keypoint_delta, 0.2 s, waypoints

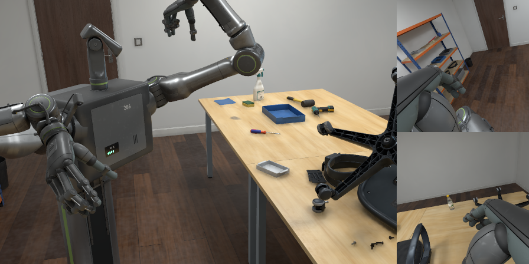R -230 420 842, 71 70 -7, -10 1 -100, 114, tips 18 -13 147, 25 124 148, 5 125 149, -15 125 145, -33 123 122. L -71 178 1663, 2 97 23, 78 13 -61, 93, tips 18 -1 149, 28 -112 150, 8 -112 149, -12 -48 78, -25 -46 71. Camera 963, -1 33 94, 100 4 0

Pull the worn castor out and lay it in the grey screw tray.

R501499500500501501500500501 L578502485427519515410459477t500503500i500499500m500499500r500499501l501500501
